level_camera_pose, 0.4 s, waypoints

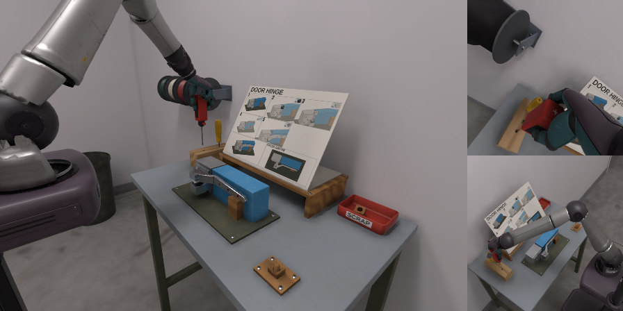R -135 153 985, -3 100 3, 82 1 57, 36, tips 20 20 124, 24 71 126, 6 72 126, -10 44 56, -22 42 51. Base. Camera 416, 0 35 94, 100 1 0
R466538496497600503582501557036t500500500i500500500m500500500r500500500l500500500 B500500500

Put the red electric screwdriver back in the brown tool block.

R466539496497600503582501557021t500531491i497484496m499485495l501500500
